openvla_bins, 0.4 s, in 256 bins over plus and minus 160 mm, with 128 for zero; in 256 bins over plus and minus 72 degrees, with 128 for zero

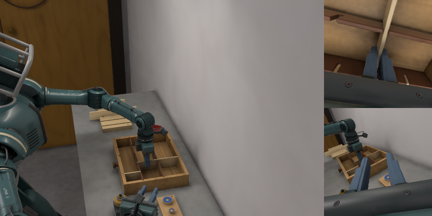R -40 273 1361, 32 -46 83, 95 15 -29, 30. L -64 236 1768, 1 88 48, 23 46 -86, 5. Base. Camera 1096, -1 -88 -48

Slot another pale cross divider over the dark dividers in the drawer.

128 128 128 128 128 128 69 128 129 129 128 128 128 43 128 128 128
